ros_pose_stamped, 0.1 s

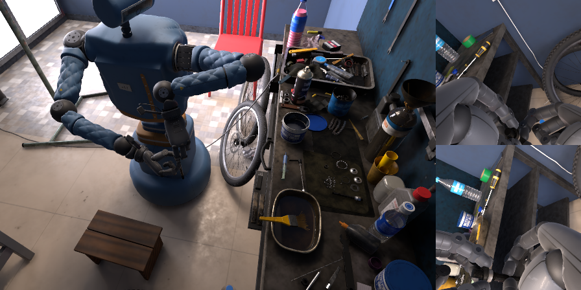R 505 310 85, -42 90 4, 81 40 -44, 0, tips 17 37 107, 24 52 109, 6 45 63, -14 43 56. L 505 304 128, 0 -1 -100, -78 -62 1, 8, tips 17 -34 123, 25 -61 125, 6 -56 123, -14 -42 56. Camera 1057 563 876, -63 -13 -76, -20 98 0
right_pose: {position: {x: 0.5045, y: 0.3101, z: 0.0847}, orientation: {x: -0.494, y: -0.486, z: -0.240, w: 0.680}}
right_gripper: {position: 0.0000}
right_thumb: {thumb_x: 0.0166, thumb_y: 0.0366, thumb_z: 0.1072}
right_index: {index_x: 0.0244, index_y: 0.0523, index_z: 0.1086}
right_middle: {middle_x: 0.0056, middle_y: 0.0450, middle_z: 0.0634}
right_ring: {ring_x: -0.0136, ring_y: 0.0430, ring_z: 0.0564}
left_pose: {position: {x: 0.5051, y: 0.3039, z: 0.1281}, orientation: {x: 0.900, y: -0.435, z: 0.002, w: 0.007}}
left_gripper: {position: 0.0081}
left_thumb: {thumb_x: 0.0165, thumb_y: -0.0341, thumb_z: 0.1229}
left_index: {index_x: 0.0248, index_y: -0.0613, index_z: 0.1247}
left_middle: {middle_x: 0.0056, middle_y: -0.0561, middle_z: 0.1227}
left_ring: {ring_x: -0.0135, ring_y: -0.0425, ring_z: 0.0564}

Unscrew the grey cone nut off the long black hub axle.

right_pose: {position: {x: 0.5042, y: 0.3109, z: 0.0852}, orientation: {x: -0.495, y: -0.487, z: -0.240, w: 0.679}}
right_thumb: {thumb_x: 0.0234, thumb_y: 0.0514, thumb_z: 0.1014}
right_index: {index_x: 0.0234, index_y: 0.0333, index_z: 0.0906}
right_ring: {ring_x: -0.0135, ring_y: 0.0431, ring_z: 0.0564}
left_pose: {position: {x: 0.5064, y: 0.3044, z: 0.1285}, orientation: {x: 0.977, y: -0.215, z: 0.000, w: 0.003}}
left_gripper: {position: 0.0000}
left_thumb: {thumb_x: 0.0191, thumb_y: -0.0422, thumb_z: 0.1209}
left_index: {index_x: 0.0238, index_y: -0.0548, index_z: 0.1227}
left_middle: {middle_x: 0.0056, middle_y: -0.0571, middle_z: 0.1230}
left_ring: {ring_x: -0.0134, ring_y: -0.0421, ring_z: 0.0566}
